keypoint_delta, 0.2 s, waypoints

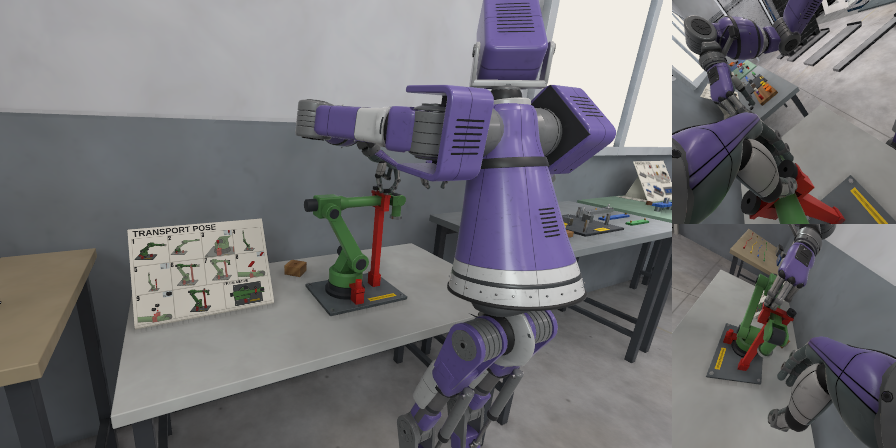R 385 220 1301, 4 100 1, -100 4 -1, 41, tips 15 19 124, 24 75 125, 6 75 126, -10 40 66. L 185 222 1189, 0 100 0, -95 0 -30, 20, tips 15 -29 124, 24 -63 126, 7 -64 125, -10 -42 56. Base. Camera 614, 1 29 96, 100 -4 0

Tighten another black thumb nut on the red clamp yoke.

R500500500505500500496500500t500500500m500500500r500500499 L500500500514500504486500496t501493498i499504499m500503499r500499500 B500500500
